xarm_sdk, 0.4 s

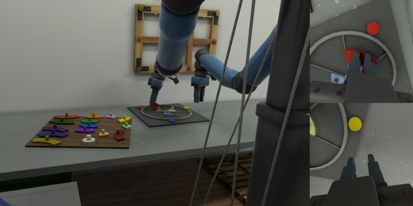R 617 -177 76, 0 0 -100, 46 -89 -1, 28. L 684 50 63, 10 18 -98, 87 -50 0, 10. Base. Camera -569 533 409, 90 -36 -26, -36 -93 4
right.set_servo_cartesian([616.8, -177.2, 76.1, -179.7, 0.0, 27.6])
right.set_gripper_position(256)
left.set_servo_cartesian([683.9, 49.9, 62.7, 179.9, -12.0, 60.1])
left.set_gripper_position(93)
base.move(0.0, 0.0, 0.0)

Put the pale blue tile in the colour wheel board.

right.set_servo_cartesian([616.9, -176.5, 76.1, -179.8, 0.1, 27.5])
left.set_servo_cartesian([684.0, 49.8, 51.0, 179.8, -11.9, 60.1])
left.set_gripper_position(3)
